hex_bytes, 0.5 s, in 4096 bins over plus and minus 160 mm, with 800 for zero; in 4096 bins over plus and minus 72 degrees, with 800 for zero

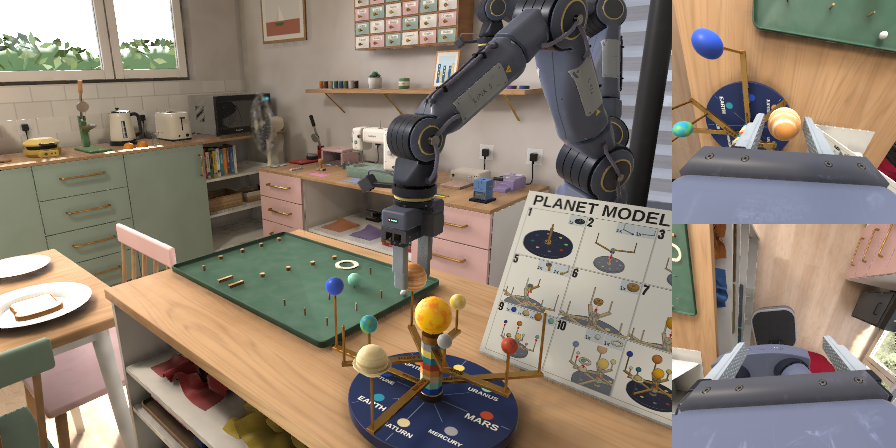R 422 70 1429, 0 100 0, 48 0 88, 110. L 117 319 751, 0 100 0, 67 0 75, 55. Base. Camera 1317, -1 29 96, 100 3 0

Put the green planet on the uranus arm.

7FE7FE7FF8008008000009F193F5877FE7FC6787EE800800800
